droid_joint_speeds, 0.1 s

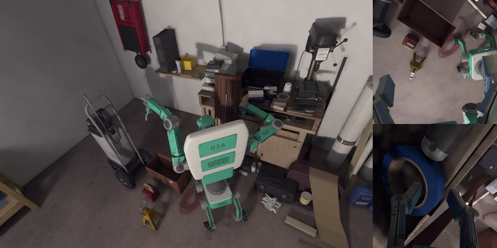R joints 89 77 115 118 74 100 -27, 471 -502 18, 42 -23 -88, -77 42 -48, 42. L joints 156 -9 -39 64 22 -101 -30, 480 403 269, 0 0 -100, 0 -100 0, 116. Torso joints 11. Base. Camera -937 236 1332, 75 -6 -66, -23 -96 -16

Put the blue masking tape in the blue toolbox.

[0.00, -0.03, -0.02, 0.00, -0.09, 0.02, -0.01, 0.99, 0.00, 0.00, 0.00, 0.00, 0.00, 0.00, 0.00, 0.00, 0.000, 0.000, 0.000, 0.00]
